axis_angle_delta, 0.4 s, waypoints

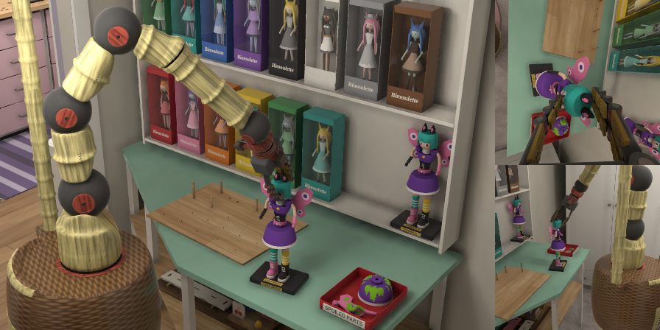R 575 -32 1104, 44 31 -84, 69 48 54, 59. Base. Camera -323 -1654 2064, 40 81 -44, 90 -44 -1

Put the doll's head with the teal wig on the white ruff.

position: -0.1 0.0 -1.1; rotation: -0.77 0.63 0.03 0.1; gripper: 5.5
base: 0.0 0.0 0.0
